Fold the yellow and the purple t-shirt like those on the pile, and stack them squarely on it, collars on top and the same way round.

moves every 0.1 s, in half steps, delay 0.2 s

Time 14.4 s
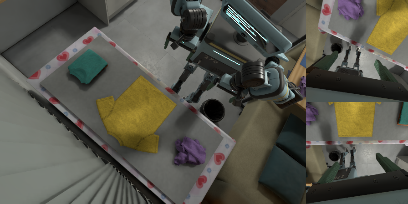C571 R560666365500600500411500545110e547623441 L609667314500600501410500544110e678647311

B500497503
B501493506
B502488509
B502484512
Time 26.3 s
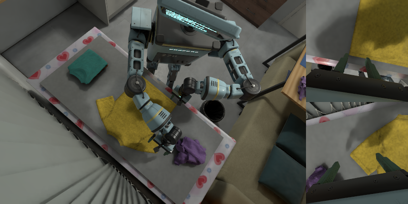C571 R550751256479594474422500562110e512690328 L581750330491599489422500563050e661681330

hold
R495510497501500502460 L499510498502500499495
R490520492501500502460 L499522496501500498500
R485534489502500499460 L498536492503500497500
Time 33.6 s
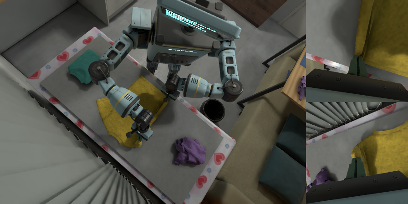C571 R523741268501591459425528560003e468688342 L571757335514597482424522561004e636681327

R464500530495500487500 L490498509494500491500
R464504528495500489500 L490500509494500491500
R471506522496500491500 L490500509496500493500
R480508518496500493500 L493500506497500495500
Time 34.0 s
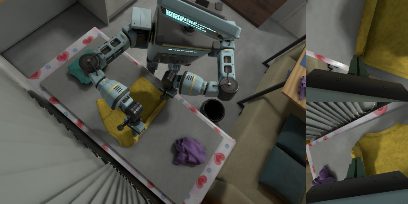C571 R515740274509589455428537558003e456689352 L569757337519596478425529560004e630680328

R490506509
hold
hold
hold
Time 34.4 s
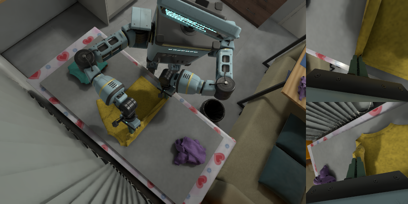C571 R511741277513587452429542557003e450691358 L568756338522594476426532559004e625680329

hold
hold
hold
R500500500
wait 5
R491504506497500497500e491496513 L499500502498500499500
R483508513494498493500 L495502505497500497500
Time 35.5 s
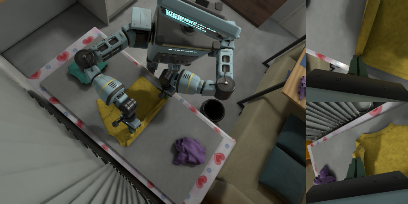C571 R511741277513587453429541557003e450691358 L568757338522595476426532559004e625680329

R472514520493498489500 L491502506496500493500
R467524525493498487500 L490504509494498491500
R468528527493498487500 L489504507494498491500
R471532524493498487500 L491506506494500491500
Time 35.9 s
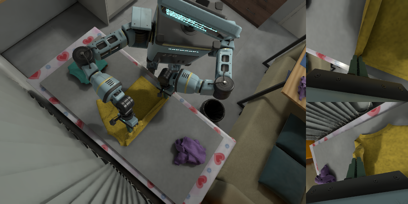C571 R508742280517585450430546555003e446692363 L567757338524594474427535559004e622679329

R473538522493500487500 L491510506494500491500
R476542519493500487500 L493512506492500492500
R478546518493500487500 L493512506494500491500
R481544515493500489500 L493512506494500493500
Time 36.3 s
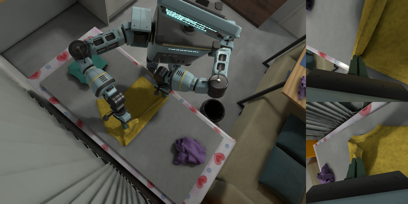C571 R501749285525580445435555552003e440695374 L565758340530590470429542556004e615680331

R487536512494500491500 L497510503495500495500
R491528506496500493500 L499508502497500495500e488518503
R497514503 Le496518499
L500502500
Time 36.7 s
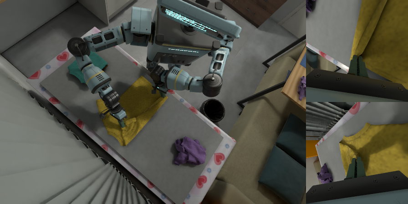C571 R497758288531575441439563548003e437698381 L564761341534587465432549554004e610681333

R500500500
hold
hold
hold
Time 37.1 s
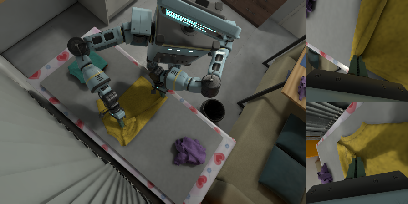C571 R497760289532574441440564548003e437699382 L564761341536587465432550554004e609684333

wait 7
Le505516497
Le511534495
R500500500498500501522 L500500500500500500521e513540495
R502498499 L501498498e509526496
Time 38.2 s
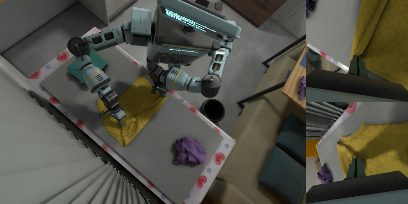C571 R497760289532574441440564548003e437699382 L563761341536587465432550554004e610685333

R502496499 L502496499e505510497
R500490500 L500492500
R493492504 L497492503
R487494507 L493494506
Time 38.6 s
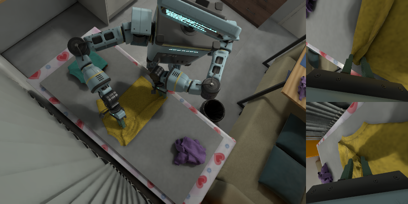C571 R497759288532574440440565548025e437699382 L564761341536587465432549554025e612690331

R485496512 L490496509
R485498514 L488498509
R485500512 L488500509
R485500512 L488500509
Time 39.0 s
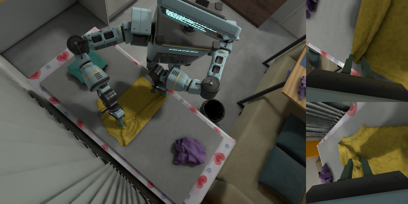C571 R495758290532574440440564548025e436698384 L563759342536587465432550554025e611690332

R485500512 L488500509e489516505
R486500510 L488500509e495524503
R490500509 L491500506e497524503
R493502506 Le498514501
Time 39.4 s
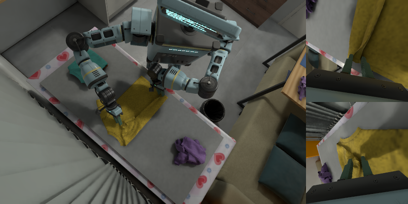C571 R492758293532574440440564548025e434697388 L560759344536587465432550554025e608691333

R497502503502500499500
hold
hold
R502498499500498500487 L500500500500500500510
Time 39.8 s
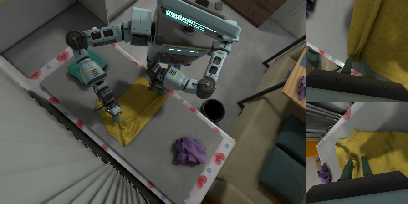C571 R490758294532574441440564548025e434697390 L559759345536587465432550554025e608695333

R504492499505498503500 L502494499501500504500
R508482500510498508500 L504488499504500507500e517478494
R518472499518496512500 L508484498509500510500e526466489
R527468499523496517500e517484452 L512484497512502513500e538474486
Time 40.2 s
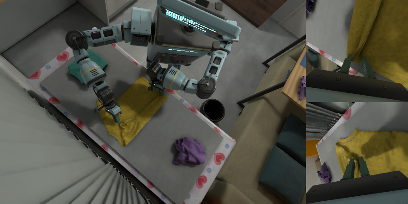C571 R490757294532575442439563548012e434697389 L559759345535587465432549554035e608694333

R532476496525494518500 L512488497512502515500
R535484491523494519500 L509492496512500515500
R539498490525496516500 L509502494512500515500
R542500485523498517500 L509506494513500517500
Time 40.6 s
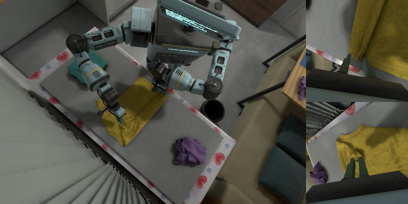C571 R495751294525586455432549555012e437694380 L561755344526592472428538558035e616689330

R546502480523498517500 L509512494515500517500
R550502477522498515500 L509516494512500515500
R544504478520498511500 L507516494510500514500
R533504483513498509500 L505514497509500510500
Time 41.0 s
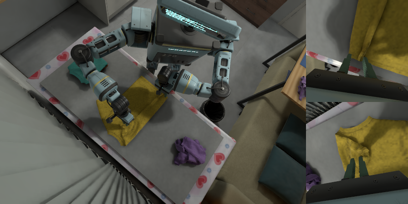C571 R504751290515595472425529560012e446693364 L563757343515597481424523561035e626692328

R518502491 L501508498
R506500498502500501500
hold
hold
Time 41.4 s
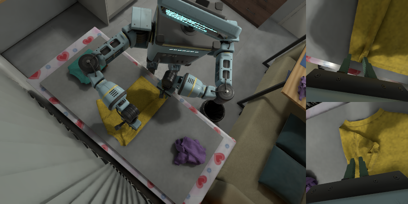C571 R512752287509598482423518561012e455692353 L564760342507599487423514562035e633695327

R497512495501506502500 L500502500503500503500
R493524489503514503500e510500491 L499502502504500507500
R493534487505522503500 L499504502506500509500
R491534488505528503500 L496506501509500510500
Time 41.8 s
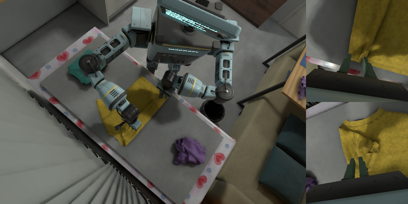C571 R511753287508598483424517563012e455693352 L564760342507599488423513562035e633696327

R491534496507528504500 L495508503511500512500
R490524503505524503500 L493508506509500510500
R483516515502514501500 L488508511
R472510526 L482506517
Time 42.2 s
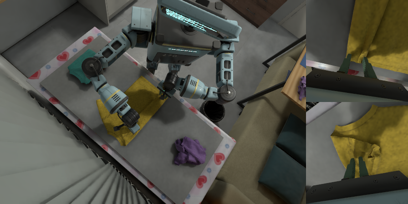C571 R510760284502599486437512576012e459694350 L563761343499600494422503563035e637698327

R469504531 L476506521
R471504530 L478506518
R473502530 L481504515
R473502530 L481502515
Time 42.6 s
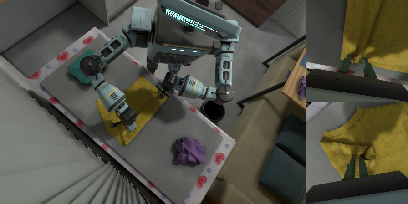C571 R505762289501599487441511580012e455695353 L559762346497600496422500563035e635700328

R471502530 L479502516
R470502528 L479502516
R470502528 L481502515
R471502530 L483502515
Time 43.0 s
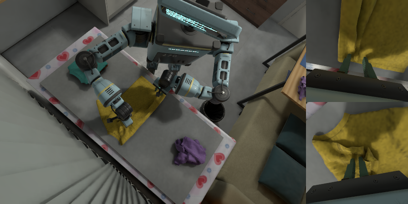C571 R499763295501599487441511580012e449695360 L555763349497600496422501563035e630701328

R469502531 L483500515
R467502531e476492535 L483500515
R468502529 L485498512
R474500525 L486498510
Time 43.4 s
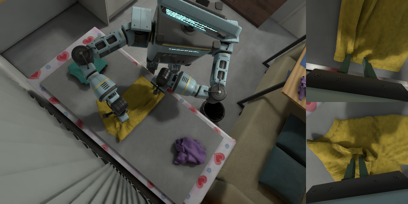C571 R493763302501599487441511580012e444695367 L551763353497600496422501563035e625701329

R478494518 L486494508
R483488513 L487490507
R486476510 L489482505
R488464509 L488476503
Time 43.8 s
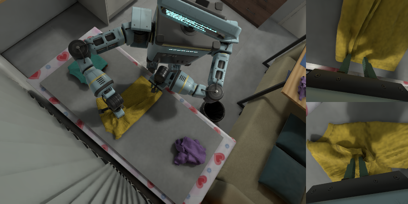C571 R487762307501599487441511580012e440694374 L548763355497600496422501563035e621702330

R489456507 L488472501
R491452504 L489470499
R494456502 L491472498
R498466499 L495478497
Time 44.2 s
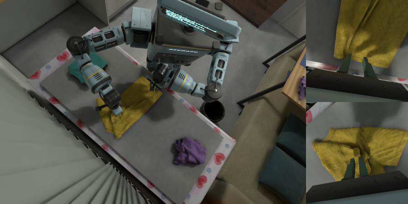C571 R484756309501599487441511580012e438692378 L546758356497600496422500563035e619699330

R499482498 L498488499
hold
hold
hold
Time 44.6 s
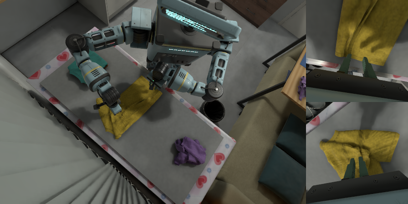C571 R483748309501599487441511580012e438690379 L544753355497600496422500563035e618697330

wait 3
R499502511504506499518 L507502496500500500494
R499506521508512500500 L515504494
R499512529511520501500 L522508490502500499500
R498520533513524501500 L524514490
R497526528514524498500 L520518489502498499500
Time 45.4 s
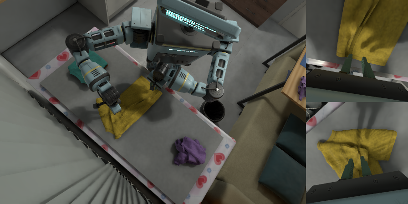C571 R483749311501599490445509583029e437690379 L546754355497600496422501563029e619697329

R497528519512522499500 L513522493
R499532511506514500500e503500495 L509528494502500499500
R500538506 L505532497
R499534502 L501528498
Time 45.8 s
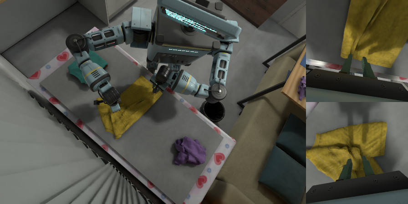C571 R483754317500600499460501592030e437692379 L550757352497600497422500562029e624699329

R499528502 L502524499
R500514500500500500500 L500514500
hold
hold
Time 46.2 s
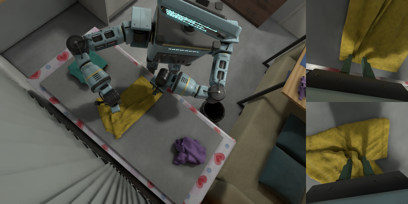C571 R482761318500600500462500592030e438693379 L551763352498600498422500563029e625702329

hold
hold
R499500498500500500470 L501502498500500500472
R501500498 L503502497
R503500495 L505502497
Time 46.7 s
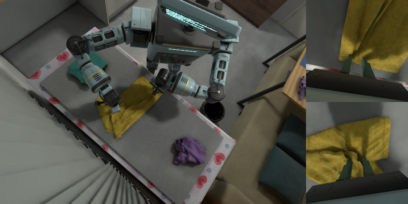C571 R483762318500600500462500593030e438693379 L551764352498600497422500562029e625702329

L503502497
R501500496 L503502497
L503502497
R501500496 L503502497
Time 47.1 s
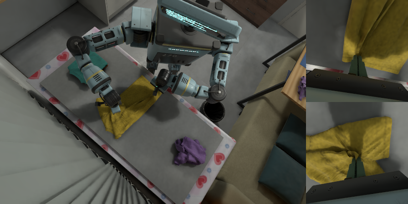C571 R483762317500600500462500593002e438693378 L551764351498600497422500563001e626702329

R503500495 L505502497
hold
hold
hold
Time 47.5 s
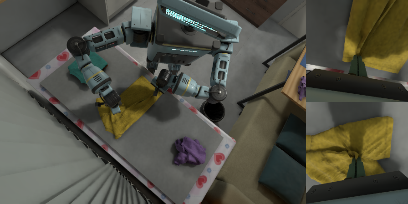C571 R483762317500600500462500593002e438693377 L552763351497600498422500562001e626702329

R503494497 L501498498
R506486492 L503494497
R511478485 L505488497
R514474482 L505484497
R516472481 L505482495
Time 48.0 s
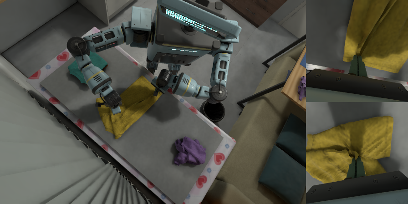C571 R484760316500600500462500593002e439693376 L552763351497600497422500562001e627701329

R516470481 L505482495
R514470482 L507484496
R516472481499500498500 L505484497
R513478486 L503486497
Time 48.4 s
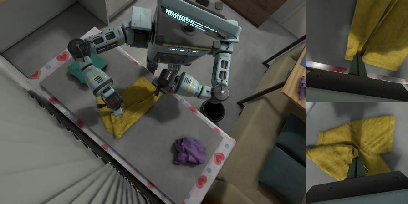C571 R487754312500600500462500593002e441691372 L554759350497600497422500562001e628699328

R508484490 L503490497499500498500
R505492495 L502494499
L500498500
hold
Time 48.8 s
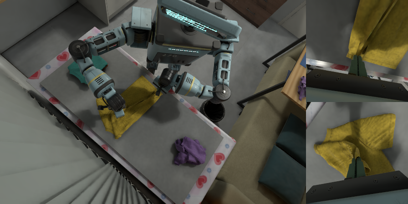C571 R490749309501600500462500593002e442690369 L555756349498600497422500562001e629698328

hold
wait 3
R505486495498496501500 L503494497
R513468486499492502500 L507486496
R523450476499488502500e518476473 L513478493
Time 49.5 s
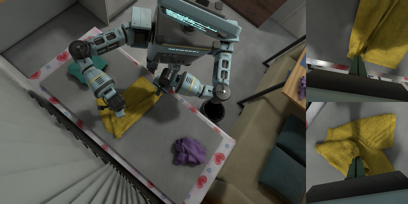C571 R490749309501600500462500593002e442690369 L555756349498600497422500562001e629697328

R529442470497486503500 L516472490
R533440467497484505500 L517472487
R535444466497482505500 L517474487
R536452464497482503500 L517476487
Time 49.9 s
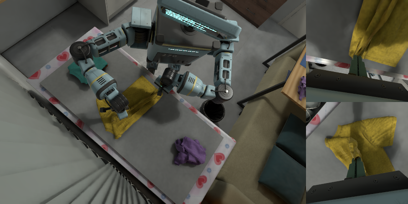C571 R494740304499600498455501589002e446686364 L557752347498600497422500562001e632695327

R536458464497484503500 L519480485
R537466461497484503500 L519484485500502500500
R539472461497482503500 L521488484
R539484461497482505500 L521492484
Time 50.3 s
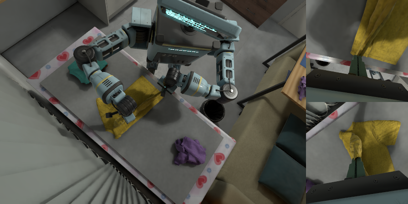C571 R502729297496600496444501583002e453682356 L561747344498600497422500562001e636692327

R539492461495484505500e541486467 L523496484
R543500458493484506500e545488466 L523498484
R544502455494484508500e551490464 L524500481
R548506453494482508500 L526502479
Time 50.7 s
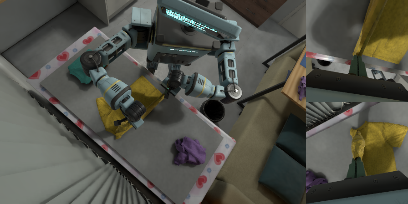C571 R510725288494600493434501575002e462679348 L565745341498600497422500563001e642691327

R549506450494482508500 L527504478
R550510452494484508500 L528504480
R550510452492484508500 L527504478
R546512455494484508500 L526504479
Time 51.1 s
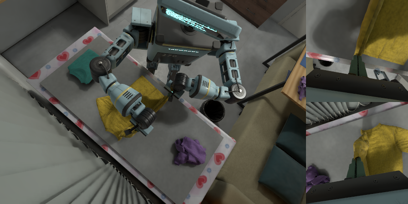C571 R520726278489599488425500566002e473678340 L571745337498600497422500563001e648691327

R545514457494484508500 L524504481
R543518460494486508500 L524506481
R541522460495488505500 L522510482
R538528463497490505500 L523516484
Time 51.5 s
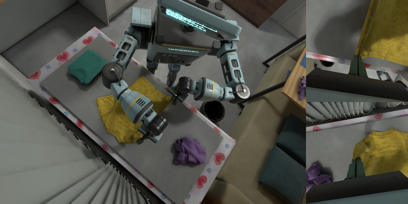C571 R530728268485597482418498557002e486679334 L576746332498600497422500563001e654692328

R538536465496490507500 L521520484
R538542465496490507500 L521524484
R537546466495490505500 L521528484
R533552467497490505500 L521532484
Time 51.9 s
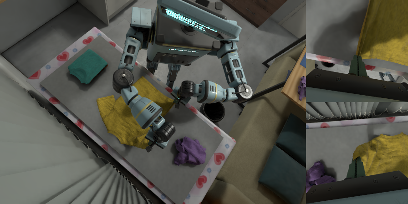C571 R539734260482596478414495550002e498682330 L581749329498600497422500563001e659694329

R532554471498490507500e561526495 L519532487
R525544477497492505500e551520497 L516528490
R519532485497494503500 L511522493
R508516492
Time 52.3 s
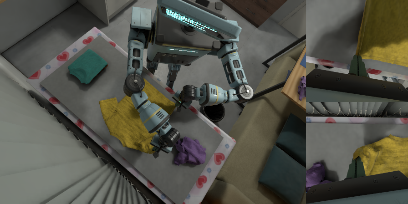C571 R546745253479595475411492544002e512688328 L586756325498600497422500563001e663697330

L500504500
hold
hold
hold
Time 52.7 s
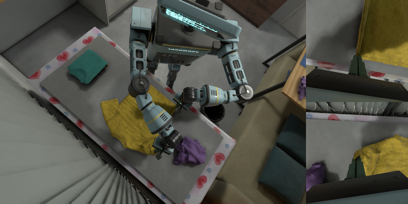C571 R548750251479594473410491542002e516691328 L587758324498600497422500563001e665699331

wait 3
R497488503501502496500 L498494501
R491474506500504492500 L497486503497500497500
R483460513500508485500 L493480506494500493500
R476454519501512481500 L490478509494500491500
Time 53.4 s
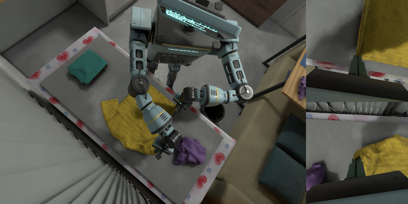C571 R548749251479594474410492542002e515690328 L587758324498600497422500563001e664698331

R469452525503512479500 L488478509494500491500
R466458529503512479500 L486478510494500491500
R462462530503512479500 L485480512494500491500
R459468533503512479500e419486523 L485484512492500492500
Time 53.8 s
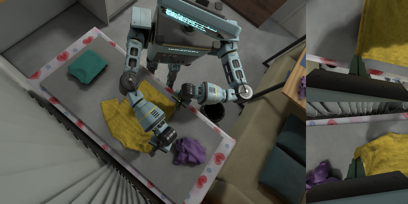C571 R543740255490596475413503549002e502686329 L585753326504600493423507563001e660695329

R456476536501512479500 L485488512492500492500
R454482537501512479500 L483490515494500491500
R454492539503512481500 L481494515494500491500
R454498539503512481500 L481498513494500491500
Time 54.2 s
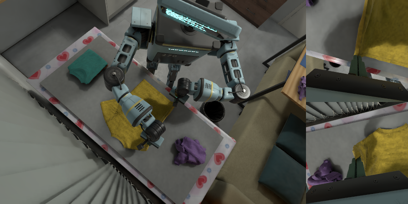C571 R535732262503597476419516556002e484683334 L582750329510599487423516562001e653691328

R452502539501512481500 L481500513494500493500
R452506539501510481500 L481500515494498493500
R454512539501510481500 L481504515494500493500e461488500
R456520536502510483500 L481508515494500493500e459482500
